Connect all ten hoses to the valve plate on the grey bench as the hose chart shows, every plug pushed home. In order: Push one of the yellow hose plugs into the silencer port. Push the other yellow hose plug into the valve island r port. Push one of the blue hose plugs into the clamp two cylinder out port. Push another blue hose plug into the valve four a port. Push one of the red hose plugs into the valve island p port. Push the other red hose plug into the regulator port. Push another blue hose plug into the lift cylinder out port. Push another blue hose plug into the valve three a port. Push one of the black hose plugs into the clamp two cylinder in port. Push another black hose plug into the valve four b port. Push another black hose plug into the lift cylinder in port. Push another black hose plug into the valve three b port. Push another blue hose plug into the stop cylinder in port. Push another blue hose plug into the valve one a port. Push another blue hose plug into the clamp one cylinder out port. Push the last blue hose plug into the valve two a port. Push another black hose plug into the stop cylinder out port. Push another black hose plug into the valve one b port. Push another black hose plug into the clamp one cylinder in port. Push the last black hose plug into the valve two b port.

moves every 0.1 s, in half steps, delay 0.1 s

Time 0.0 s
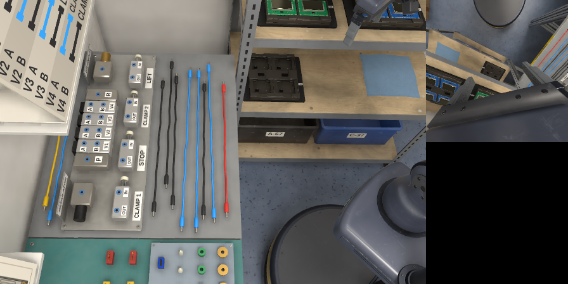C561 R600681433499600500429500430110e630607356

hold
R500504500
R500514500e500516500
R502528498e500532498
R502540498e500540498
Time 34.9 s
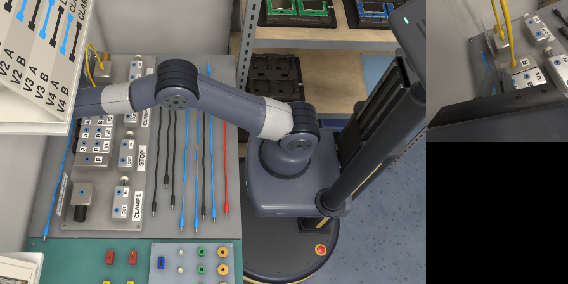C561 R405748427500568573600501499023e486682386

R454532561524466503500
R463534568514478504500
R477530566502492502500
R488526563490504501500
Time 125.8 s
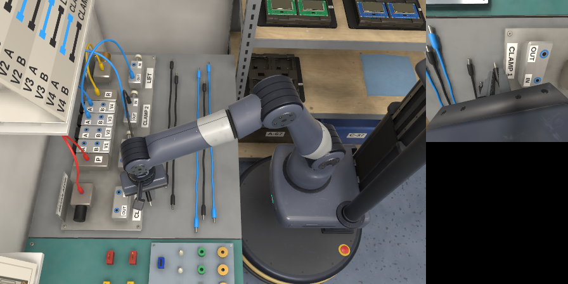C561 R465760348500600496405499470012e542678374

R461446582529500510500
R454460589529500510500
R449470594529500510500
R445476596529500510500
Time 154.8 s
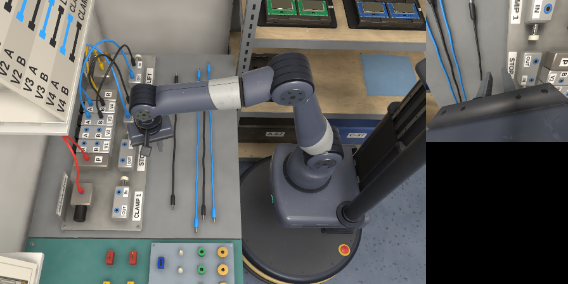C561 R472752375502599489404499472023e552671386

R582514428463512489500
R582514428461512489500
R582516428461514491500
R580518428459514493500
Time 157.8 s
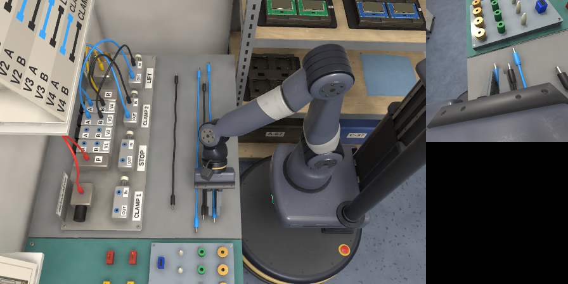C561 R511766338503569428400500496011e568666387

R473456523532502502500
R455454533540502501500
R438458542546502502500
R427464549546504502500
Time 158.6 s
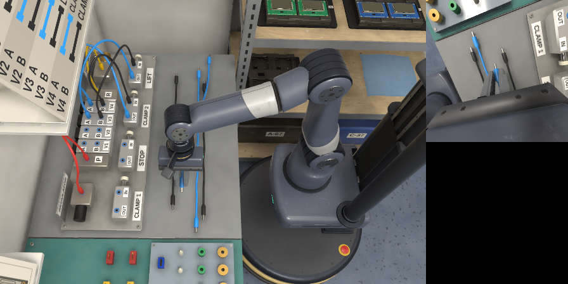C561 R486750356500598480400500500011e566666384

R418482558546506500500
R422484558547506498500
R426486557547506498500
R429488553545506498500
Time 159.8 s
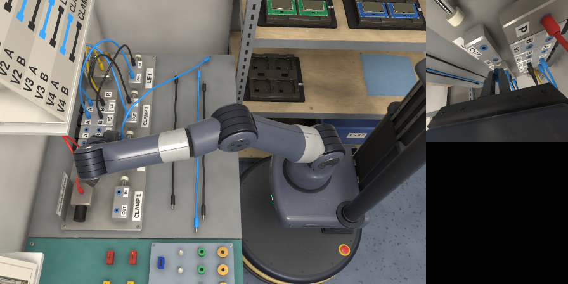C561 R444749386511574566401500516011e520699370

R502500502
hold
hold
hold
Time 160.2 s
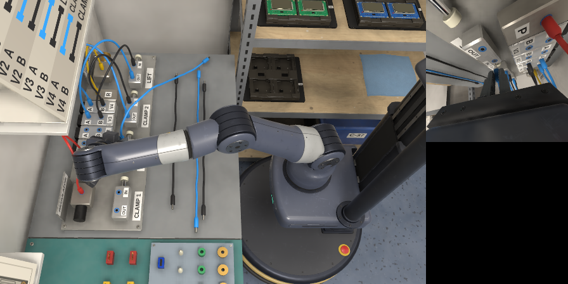C561 R444749386511574567401500516011e519700369

hold
hold
R502502502502500500500
R502504502
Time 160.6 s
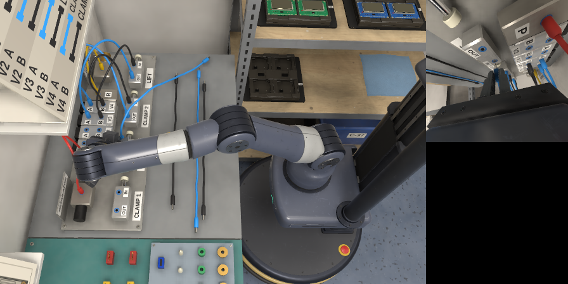C561 R444749386511573567401500516011e519700369

R502508502
R502512502
R502516502
R502516502
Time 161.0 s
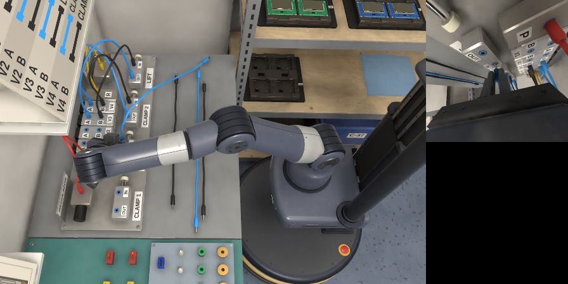C561 R444752386511573568401500516011e519701369

R502512500
hold
R502504500
hold
R502504500
R502514500
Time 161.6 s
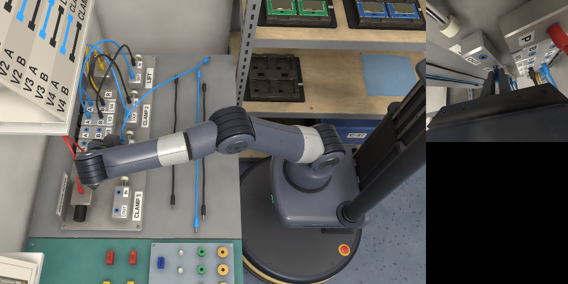C561 R444753386511573568401500516011e519701369

R502524500
R502530500
R500534500
R500528500
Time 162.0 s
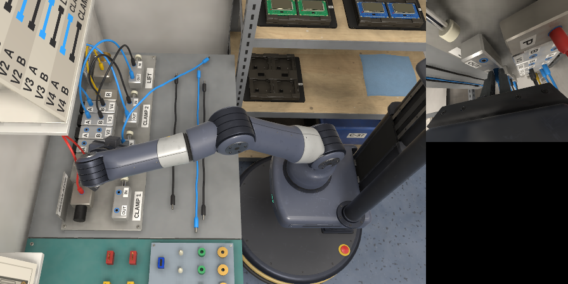C561 R444755386510572569401499516011e518701369

R500526500
R502516500
R502506500
R502498500
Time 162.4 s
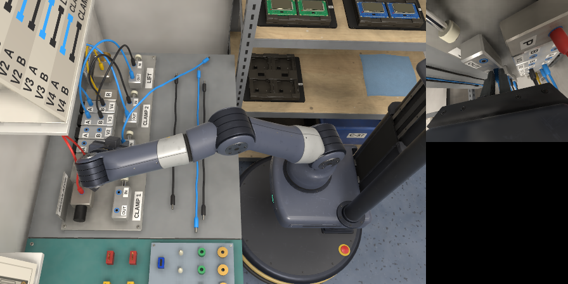C561 R444755386510572569401499516011e518701369

R502494500
hold
hold
hold
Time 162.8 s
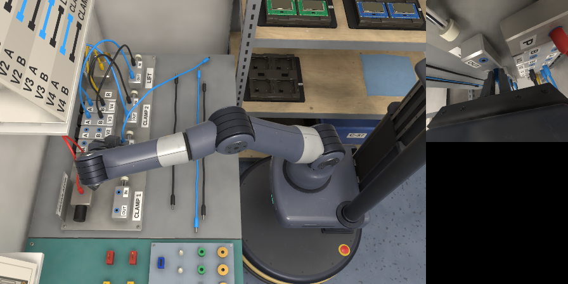C561 R444755386511573568401500516011e519701369

hold
R502494500500500500512
R502496500
hold
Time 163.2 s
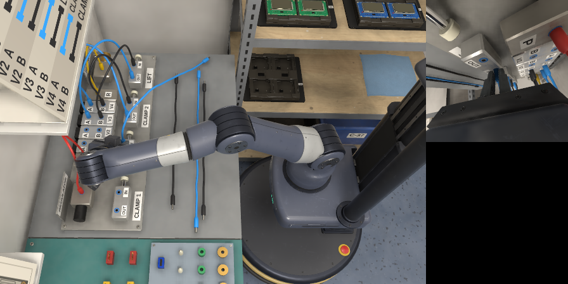C561 R444754386511573567401500516019e519701369

hold
hold
hold
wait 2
R501494494496488501500
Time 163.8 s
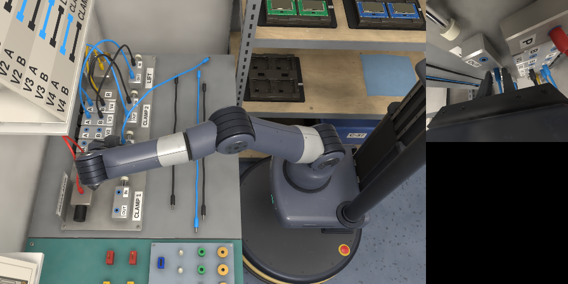C561 R444754386511573568401500516023e519701369

R502490486490476501500
R508484485482466500500
R514484488478458499500
R523482493476454499500
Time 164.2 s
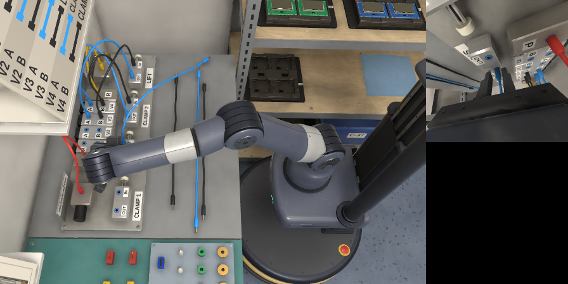C561 R444753384500578563400500499023e525693370

R532486500476454495500
R537488511477454493500
R542490520475454491500
R546492530475454489500
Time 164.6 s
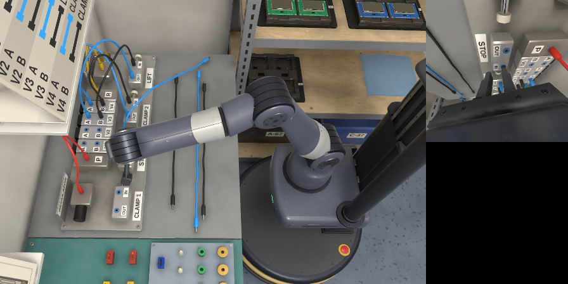C561 R450750383483587545406500465023e540679376

R549494539477454487500
R550494549480454485500
R551494559480454481500
R552496567482454480500
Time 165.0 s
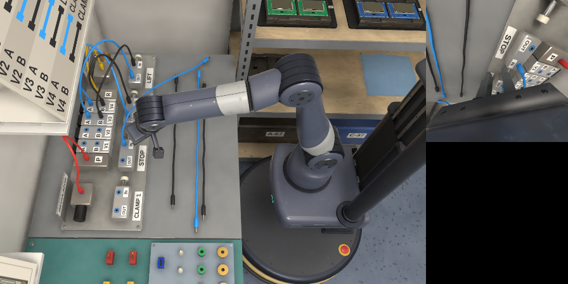C561 R461748392479595523425500434023e554670386

R551500573484454480500
R548502577487454478500
R548500581489454476500
R547502585491454477500
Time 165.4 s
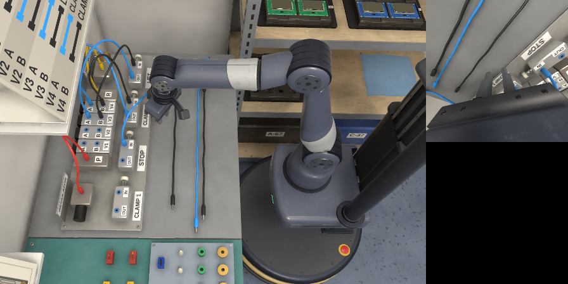C561 R472748407489599505452500412023e559668393

R549504587493452477500
R547504587495452475500
R543506586499454476500
R541508588501454476500
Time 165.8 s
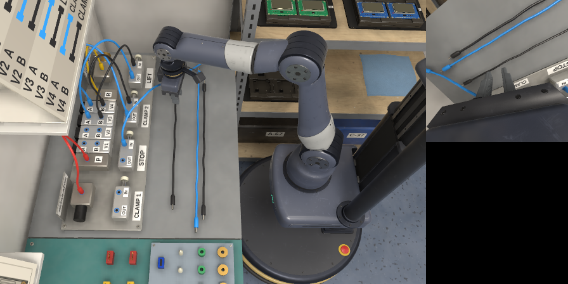C561 R482749426506600498486499401023e556670400

R540508584503452476500
R538510580505452476500
R536512579507452477500
R532512577509452477500
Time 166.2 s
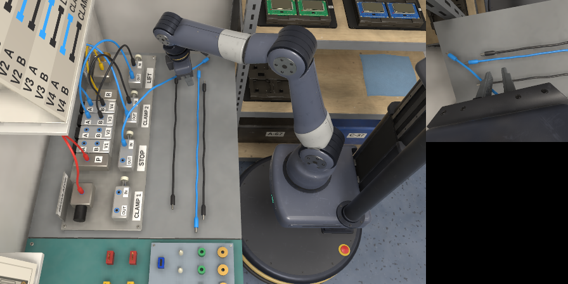C561 R491751445523597505522500402023e552673407

R531512575511452479500
R529514572512452481500
R527516570514452482500
R525516570516452482500
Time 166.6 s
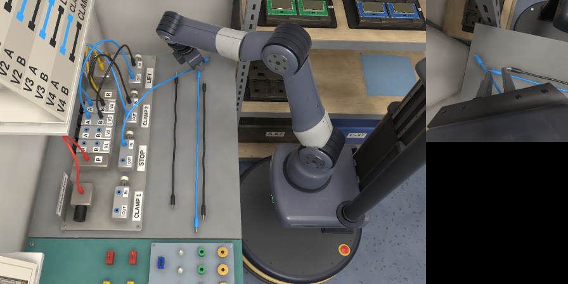C561 R498754462533592522555500417023e550675411

R523516568518454484500
R517514553516462488500
R511510536513472492500
R504504519508484497500
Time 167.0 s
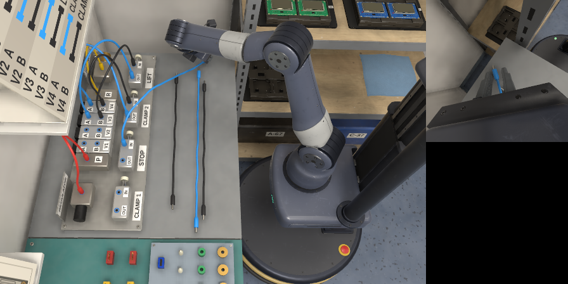C561 R503758476534584543579500439023e551675412

R501500506
R500500500500498500500
hold
hold
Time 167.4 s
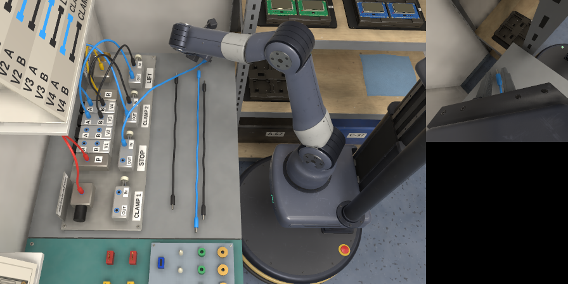C561 R504759478532582548584500445023e551675411

hold
R498510498
R494520497502502502500
R493524495
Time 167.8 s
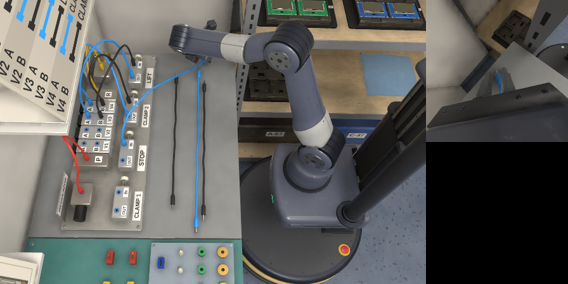C561 R503760478531582548583500445023e551675411

R495522493
R497516494
R498510498
hold
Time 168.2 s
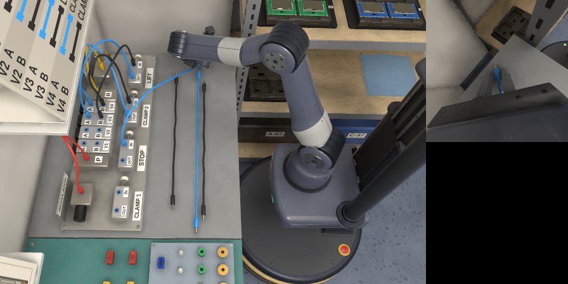C561 R502765477531582549583501444023e549676412

R502500500
R502498498500500500477
hold
hold
hold
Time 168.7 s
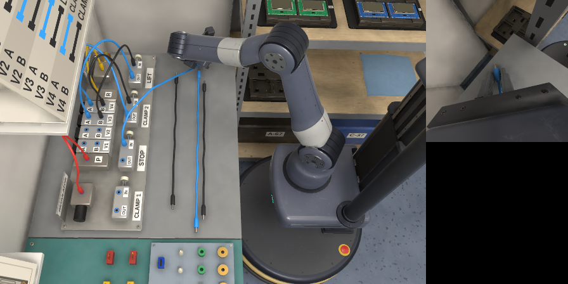C561 R502765477531582549583501444014e548676412

hold
hold
R499480492496510503500
R494460481489522509500
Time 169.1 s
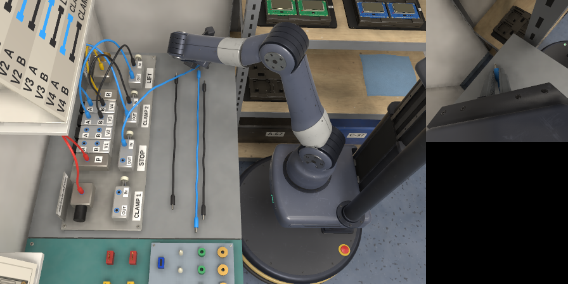C561 R502765477531582548583501444012e548676412

R485448464486532512500
R475444444484538514500
R465446425484542516500
R461454414486544518500
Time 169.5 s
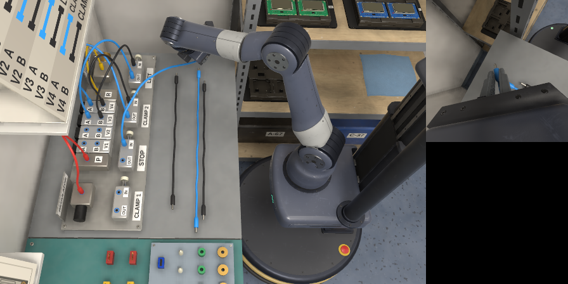C561 R498755469533588533569502427012e549676411

R456464404488544519500
R457472400488542519500
R455476397489542523500
R453480395491540525500
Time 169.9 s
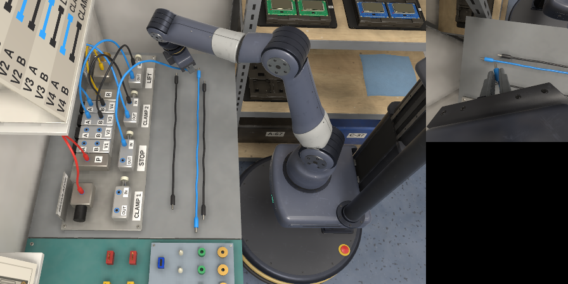C561 R489746448528595514541501409012e549675407

R453486395491538525500
R453490395492538527500
R453492395496538530500
R451494397498536532500
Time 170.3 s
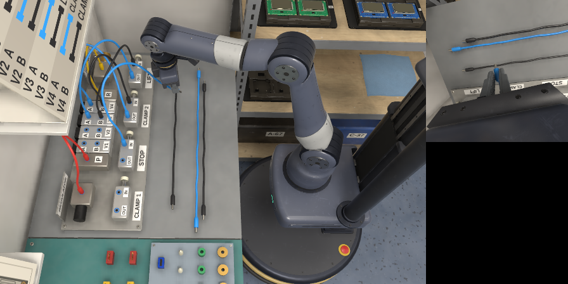C561 R478743426511599502512501401012e552672400

R448496401500536532500
R448496404502536533500
R445498408504536535500
R442498416506534535500
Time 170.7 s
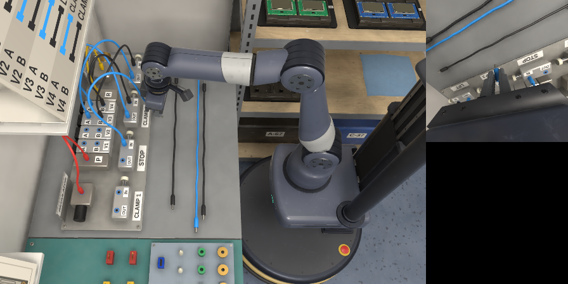C561 R467742403489599503484501401012e556669393

R439500424509534536500
R432500433511534536500
R424500450514530534500
R414500463518528535500
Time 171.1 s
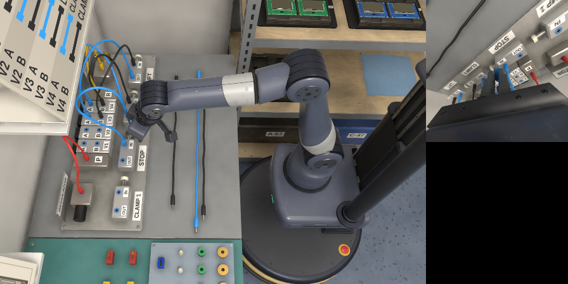C561 R453742386466593515459500409012e556670385

R405502484518524533500
R395506500516518528500
R395516517510506517500
R402526526505492507500
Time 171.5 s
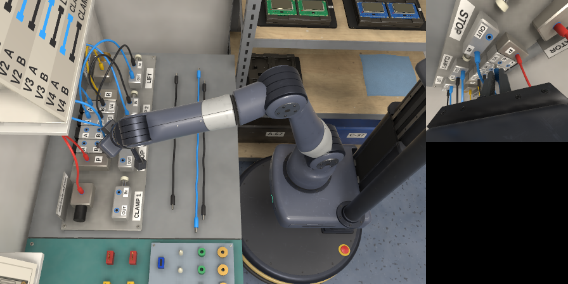C561 R432742382450580534443499418012e542677379

R426528527500484498500
R453524520497484496500
R476512511496488498500
hold
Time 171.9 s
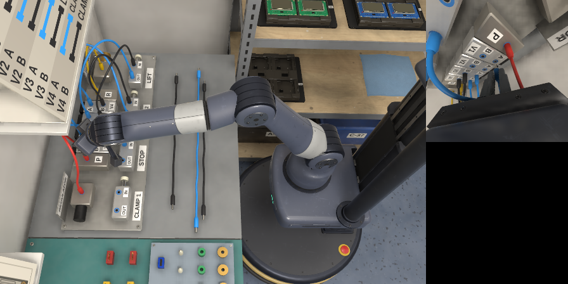C561 R415748386447579530449499414012e529687380

R502498502
hold
hold
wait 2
R504502501
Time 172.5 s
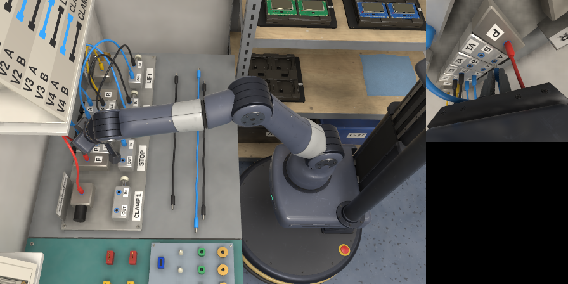C561 R414749386447580529451499413012e528687381

R506504501
R506506501
R504508502
R502514502
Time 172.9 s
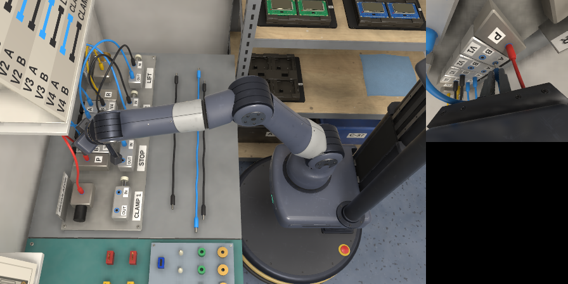C561 R415750386447580528451499413012e529687381

R502518502
R502516502
R502512502
hold
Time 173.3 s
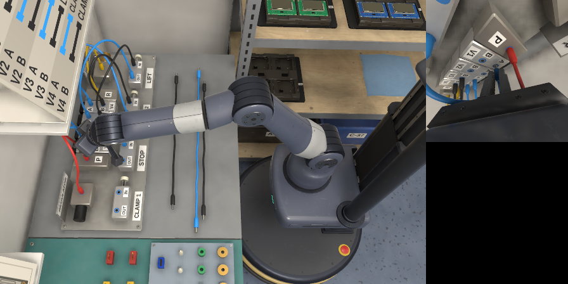C561 R415752386446579528451498413012e529687381

hold
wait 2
R502516502
R502526502
R502532502
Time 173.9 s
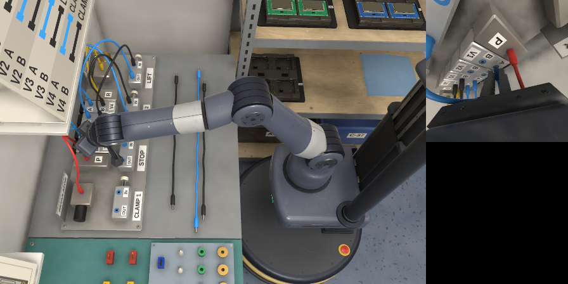C561 R415753386446579528451498413012e528687381

R502536502499502496500
R501534504
R502526502
R502518502
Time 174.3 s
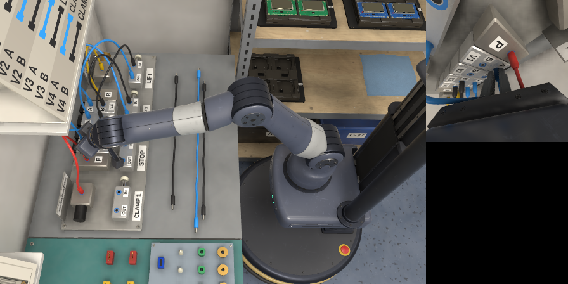C561 R415754386446579529451498413012e528688380

R502506502
R502500502499500496500
R502496502
R504494502
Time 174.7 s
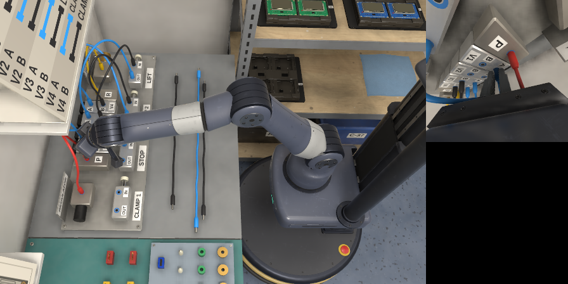C561 R415754386447580529451499413012e528688380

hold
hold
R504496502500500500511
hold
R502498502
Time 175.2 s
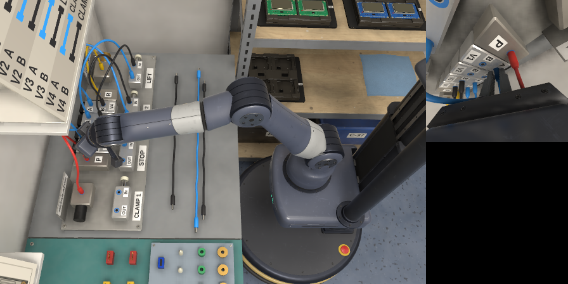C561 R415754386447580528451499413018e528688381

hold
hold
hold
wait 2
R515490492502498502500
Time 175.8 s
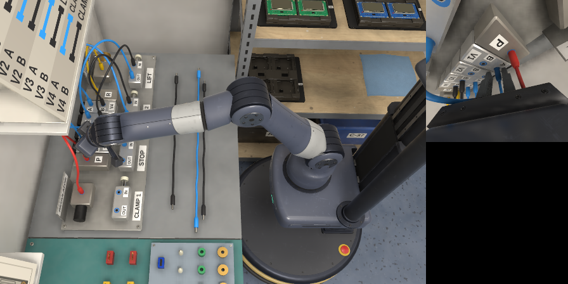C561 R415754387448580529451499413023e528688381

R531478482501496504500
R554466473498498500500
R575462469495504491500
R591466467490512483500
